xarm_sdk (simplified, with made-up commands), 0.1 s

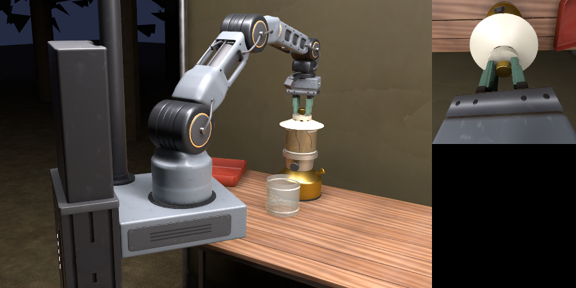R 555 302 281, 1 0 -100, -70 71 0, 28. Base. Camera -269 -1052 588, 35 90 -26, 93 -36 1
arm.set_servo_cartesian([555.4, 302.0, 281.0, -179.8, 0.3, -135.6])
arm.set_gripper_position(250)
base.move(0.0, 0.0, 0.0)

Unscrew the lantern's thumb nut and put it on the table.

arm.set_servo_cartesian([554.4, 300.5, 279.8, -180.4, -0.1, -106.6])
arm.set_gripper_position(2)
